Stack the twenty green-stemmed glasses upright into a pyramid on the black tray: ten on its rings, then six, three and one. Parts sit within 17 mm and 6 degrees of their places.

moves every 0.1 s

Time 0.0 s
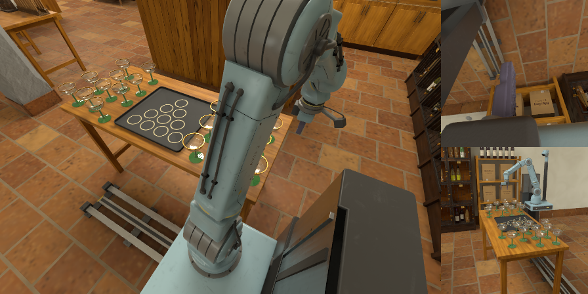C550 R569612362500600500549500587072e519520311

hold
B504500500
B513500500
B526500500
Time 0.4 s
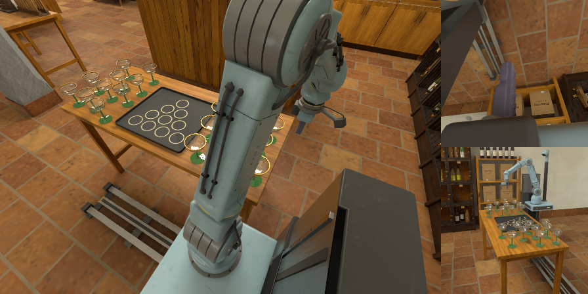C550 R569612362500600500549500587072e518520311

B539500500
B549500500
B555500500
B559500500
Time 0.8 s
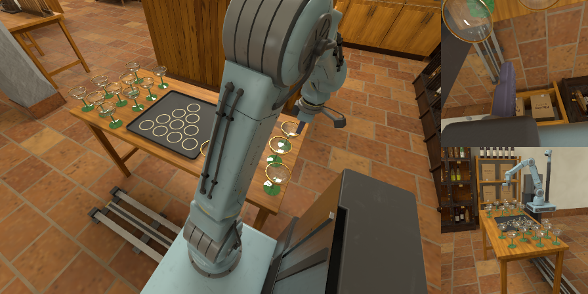C550 R569612362500600500549500587072e521520310

B560500500
B557500500
B552500500
B545500500
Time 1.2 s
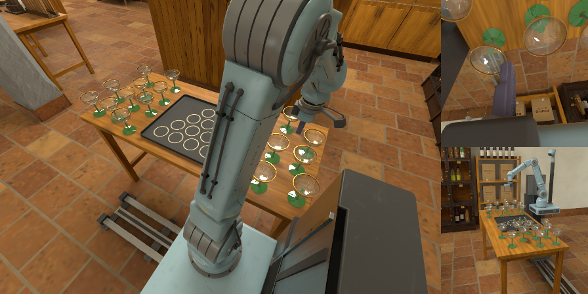C550 R569612362500600500549500587072e521520310

B534500500
B522500500
B509500500
hold
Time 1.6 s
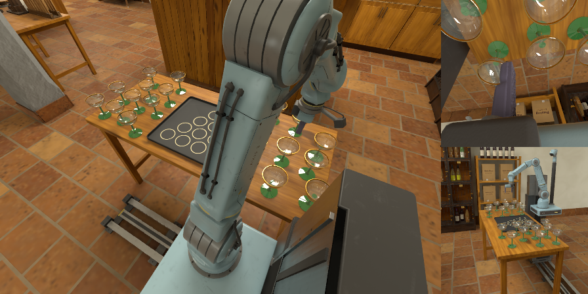C550 R569612362500600500549500587072e519520311

hold
hold
hold
R506503513502501499460
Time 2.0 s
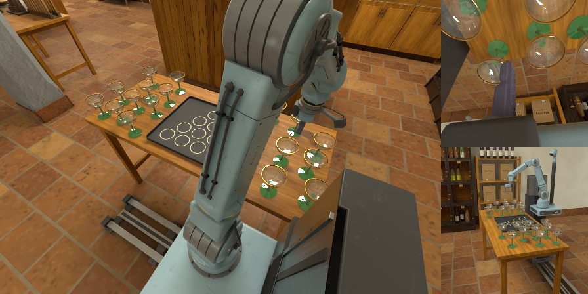C550 R569612362500600500549500587072e519520311

R512506528504502498460
R518511540506503496460
R521514547508504495466
R522517550510504494500
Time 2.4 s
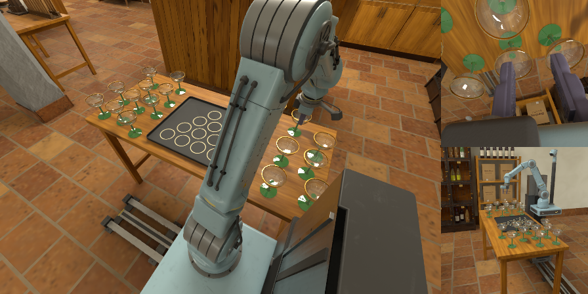C550 R576616378505600508553490584034e525525321

R522519550510505494500
R521520548510505493500
R522523548510505493500
R521528546510504493500
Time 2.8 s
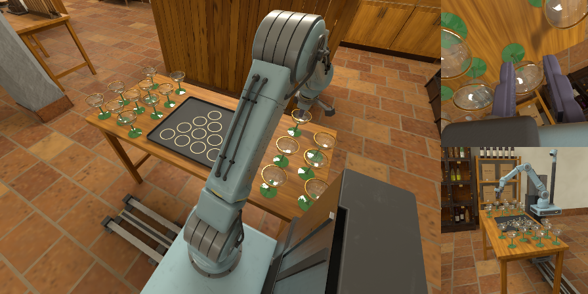C550 R586625399516596521557473578027e531534335

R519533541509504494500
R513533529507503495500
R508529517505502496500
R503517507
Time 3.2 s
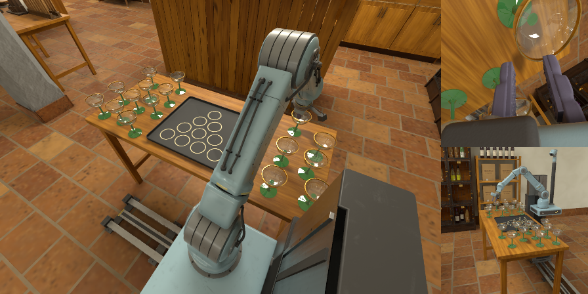C550 R592639412524592530558462572027e537543346

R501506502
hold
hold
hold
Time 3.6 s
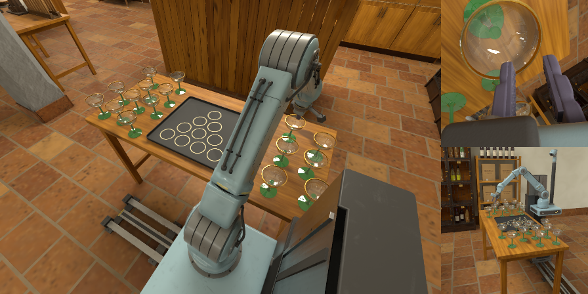C550 R592640413524592531557461572027e537544346

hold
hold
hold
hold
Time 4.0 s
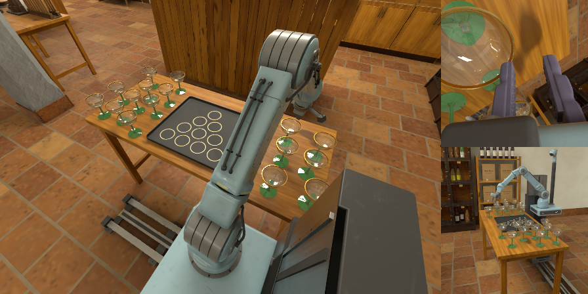C550 R592640413525592531557461572027e537544346

hold
hold
R490500492500503500500
R479501483500506500500
R468501476500508500500
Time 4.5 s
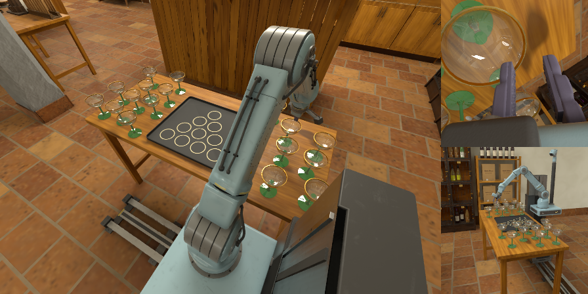C550 R589641410525592530560461570027e533541345

R464502473500510500500
R466501475500509500500
R474501481499507500500
R487501490
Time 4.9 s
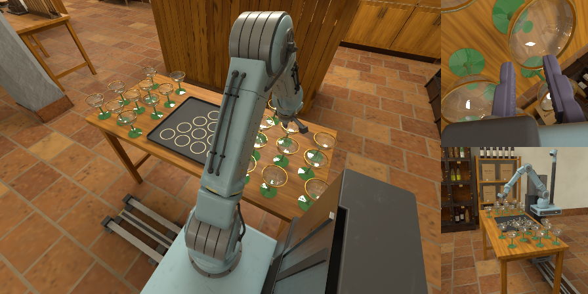C550 R575641400529592527568460562027e521535343

R495501497
R500501500500500501500
hold
R501500500500500500500
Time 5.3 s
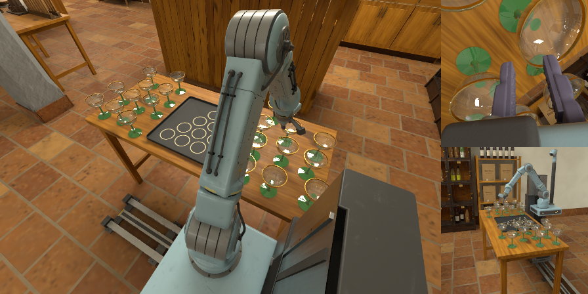C550 R573641398529592526570461560027e520535343

R501501500
R502509502
R504519504
R507526506
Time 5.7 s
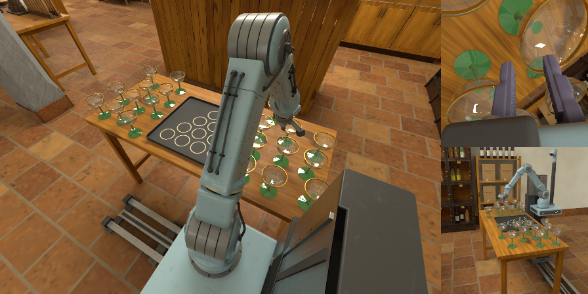C550 R574645399529592526570461560027e522537345

R508527507
R508523507
R508515507
R505508504
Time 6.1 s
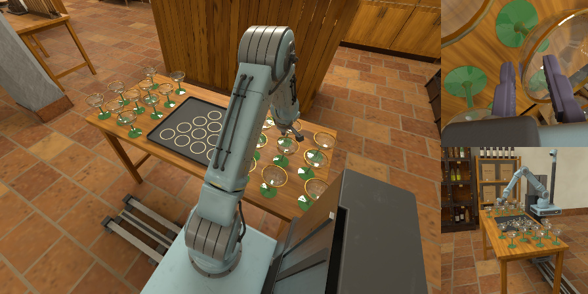C550 R577655402529592526570461560027e527544351

hold
hold
hold
R500500500500500500473
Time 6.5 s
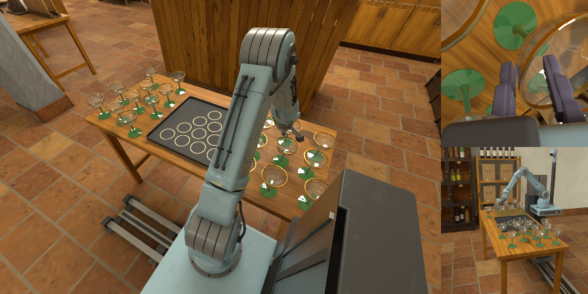C550 R578656402529592526570461560027e528544352

hold
hold
hold
hold
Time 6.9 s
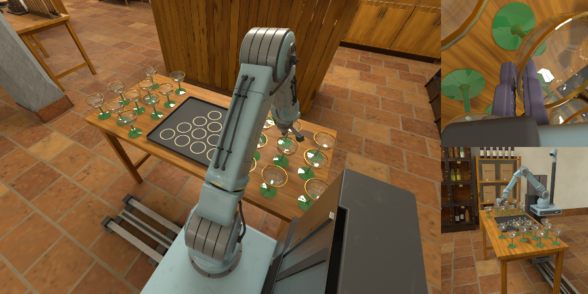C550 R578656402529592526569461560007e528544352

hold
R500498500
R500487500
R499473501
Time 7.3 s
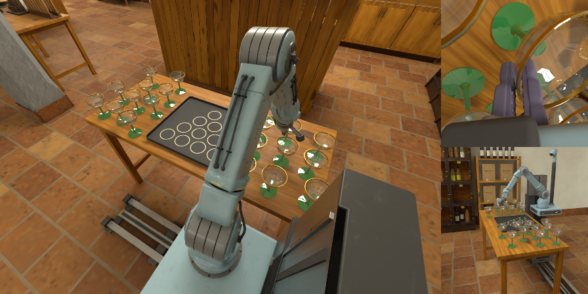C550 R578654402529592525570461561007e527543350

R497458502500499499500
R495449504500498499500
R491446507501498500500
R486450511501498500500
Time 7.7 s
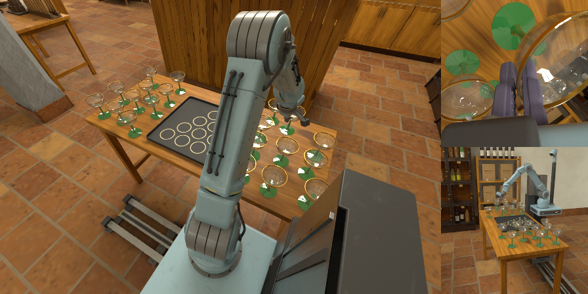C550 R575633404529592526568461562007e520534342

R478458517500498500500
R470468521500498500500
R462479525500497500500
R456490526500497500500
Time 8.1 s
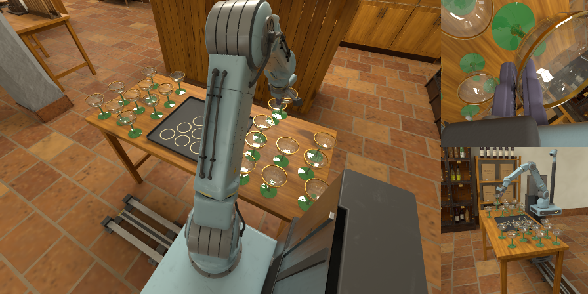C550 R563619413528592528566461564007e510530339

R453499527500498500500e472505512
R452505527500498499500
R453510525501497499500
R453513525501497500500
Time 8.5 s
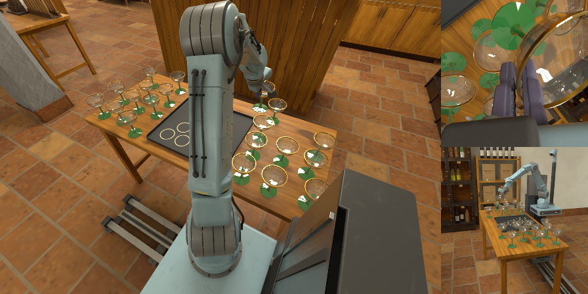C550 R542620425528592529563460567007e498533344

R453516525500497500500
R453518525500497500500
R454519524
R456520524501498500500
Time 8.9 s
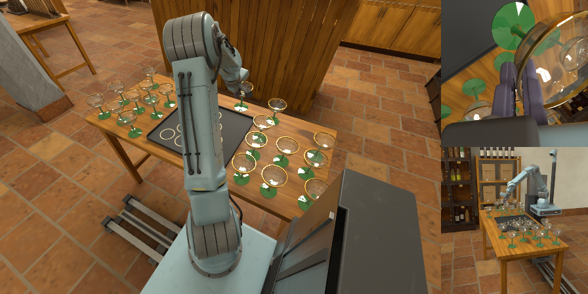C550 R521628436526592530561460569007e488540352

R455522525501497500500
R456523525
R458524524500498500500
R460525523
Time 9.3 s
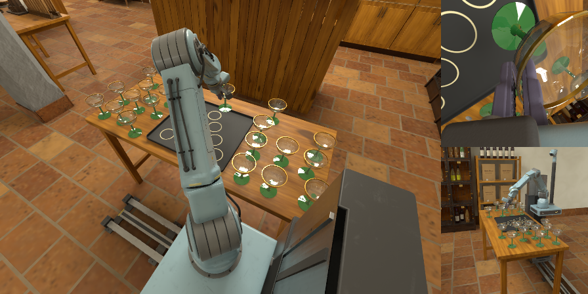C550 R502638447525592531558460571007e478550360

R467523519
R478520513
R490511506
R497503502
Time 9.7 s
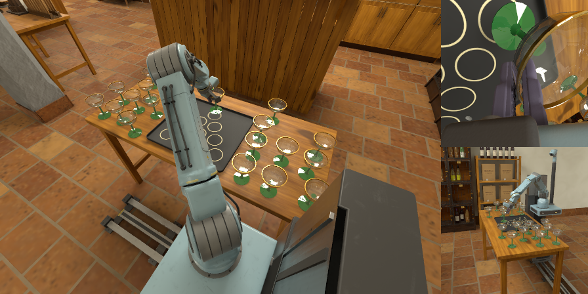C550 R492647452525592531558460571007e472559366

hold
hold
R498506500
R497512499
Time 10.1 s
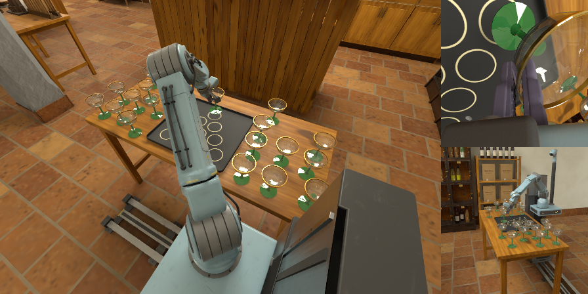C550 R491648453525592531558460571007e472559366

R497515499499500500500
R498514500
R499512500
R499508500
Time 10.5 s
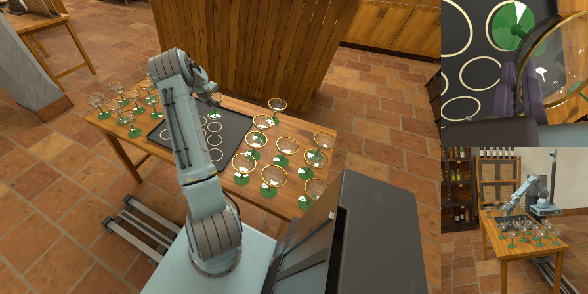C550 R491654452525592530558461572007e471562368

R500503500
hold
hold
R500501500500500500520
hold
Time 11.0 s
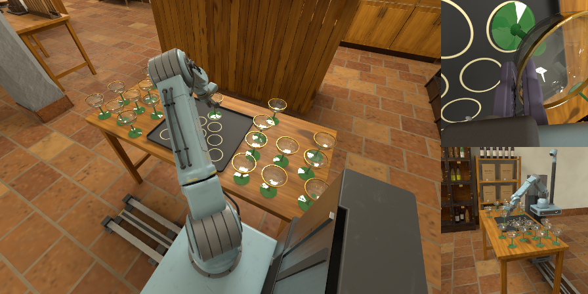C550 R490655453525592530558461571008e471563368

hold
hold
hold
hold
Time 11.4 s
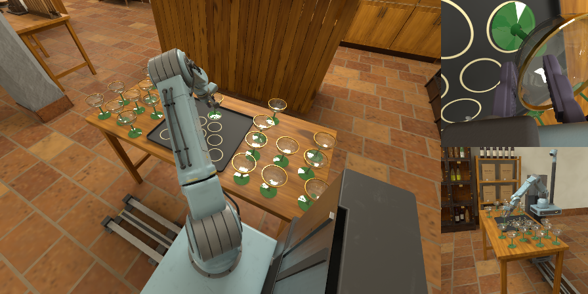C550 R490655453525592530558461571027e471563368

R498494497
R493484491
R491472487
R494465488500501500500
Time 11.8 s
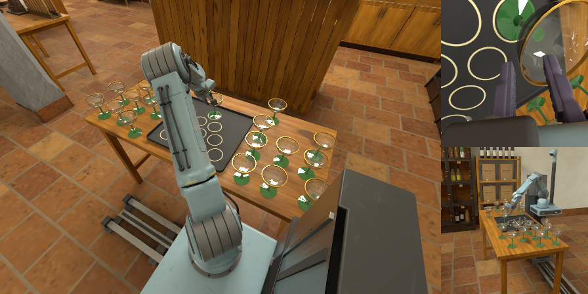C550 R488646449525592530558461571027e470558364

R508467490500502500500
R527474492500504500500
R544483494500506500500
R551490496500507500500
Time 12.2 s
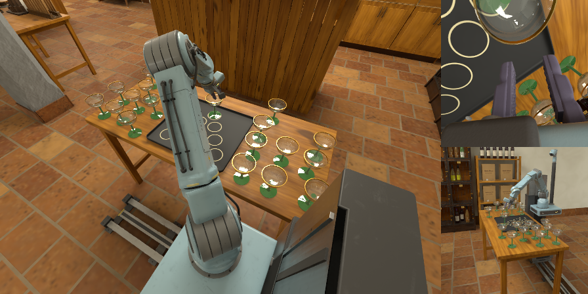C550 R498636446526592529562461568027e475550359

R555494496500507500500e523497504
R556497496500507500500
R556499495500507500500
R555501495500508500500
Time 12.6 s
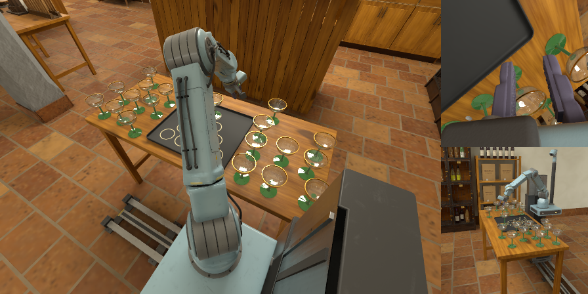C550 R525635443530592526570461560027e486549361

R556503494500508500500
R555505494500508500500
R555506494500507500500
R554508495500506500500
